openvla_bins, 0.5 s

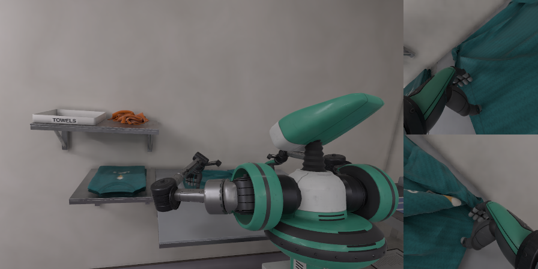R 444 280 1474, -9 97 20, -35 -22 91, 58, tips 15 11 124, 21 83 125, 4 83 126, -13 83 122, -28 86 110. L -34 290 1212, -9 98 20, 26 22 -94, 66, tips 15 -6 124, 21 -87 125, 4 -87 125, -13 -87 122, -28 -90 109. Base. Camera 1354, 9 -98 -19

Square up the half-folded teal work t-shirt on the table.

128 134 129 128 128 128 153 128 128 128 128 128 128 128 128 128 128 128 128 128 128 128 128 134 130 128 128 128 174 128 128 128 128 128 128 128 128 128 128 128 128 128 128 128 128 128 128
